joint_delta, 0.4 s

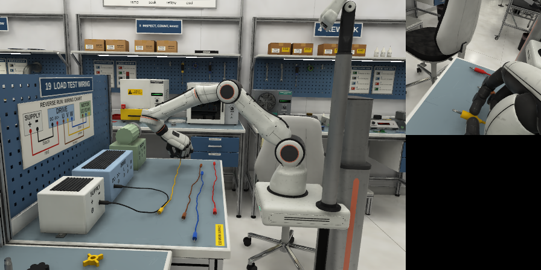R joints 15 42 73 -69 121 133, 560 -293 36, 0 -37 -93, -100 -2 1, 0, tips 25 54 154, 28 79 155, 9 62 90, -14 58 81, -31 58 73. Torso joints 444. Base. Camera 357 1267 467, 6 -98 -19, -100 -6 2

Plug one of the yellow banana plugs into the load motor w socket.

R486442530469461415500t503518491i501484491m500502499r500502498l500500499 B500500500
